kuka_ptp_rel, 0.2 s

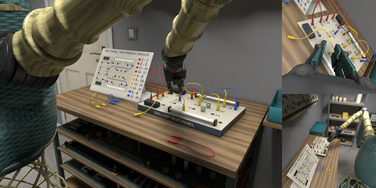R joints 161 61 5 136 -114 -21 -152, 612 -292 167, 57 37 -74, 69 -70 18, 26. Torso joints 637. Base. Camera -119 -817 441, 67 67 -33, 70 -71 -2

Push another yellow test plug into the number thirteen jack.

PTP_REL {A1 -3.24, A2 3.13, A3 4.78, A4 2.29, A5 -5.89, A6 -5.71, A7 12.90}
SET_torso({t1 2.0})
